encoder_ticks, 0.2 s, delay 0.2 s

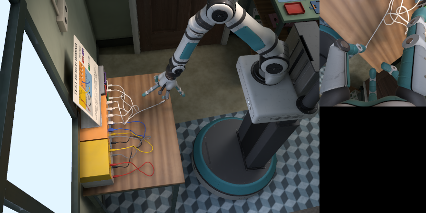R joints 16 42 123 -20 -1 91, 521 -133 931, 27 -7 -96, 3 -100 9, 50, tips 0 -41 143, 110 -36 132, 17 24 133, -17 23 133, -113 -37 129. Torso joints 848. Base. Camera 626 781 2360, -5 -49 -87, -99 11 0
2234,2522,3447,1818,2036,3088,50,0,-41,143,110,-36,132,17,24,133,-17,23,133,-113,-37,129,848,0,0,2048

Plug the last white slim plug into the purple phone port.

2234,2522,3447,1818,2036,3088,32,0,-25,133,113,-37,129,14,18,133,-14,19,133,-112,-37,129,848,0,0,2048
